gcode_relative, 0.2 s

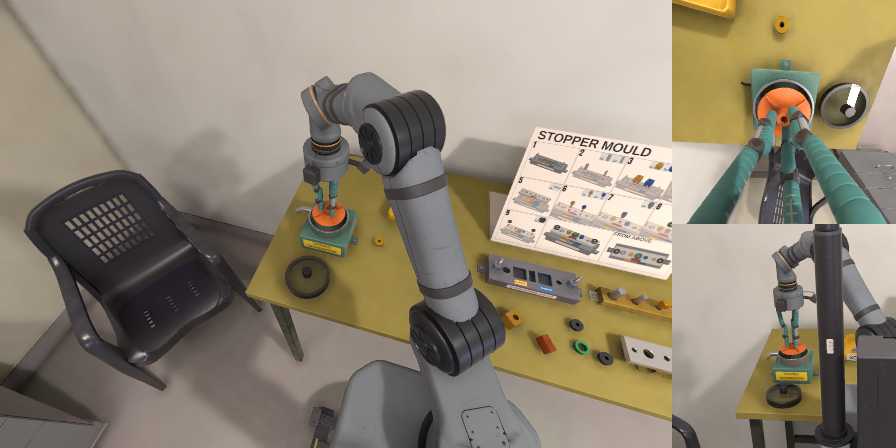R 502 362 973, -1 -1 -100, -69 -73 1, 22. Base. Camera 11 191 1585, 58 18 -80, 29 -96 0

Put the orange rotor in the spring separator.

G91 G1 X0.3 Y0.5 Z-1.2 A0.0 B0.0 C0.0 S0.0
